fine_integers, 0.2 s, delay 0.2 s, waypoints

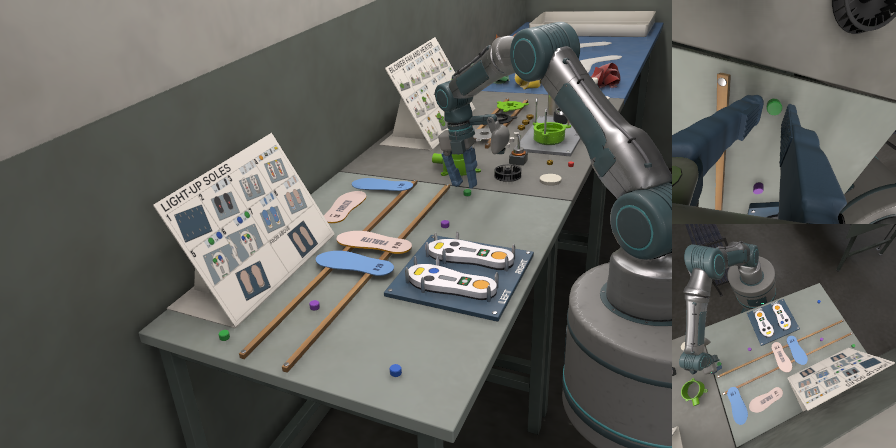R 601 -278 839, -17 -4 -99, -97 -19 17, 27. Base. Camera -283 1122 1594, 63 -62 -46, -73 -67 -10
60106,-27799,83892,23158,-19089,-1565,2713,0,0,0

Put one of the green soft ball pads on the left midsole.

60025,-27806,83637,23157,-19088,-1574,2713,46,-82,-1
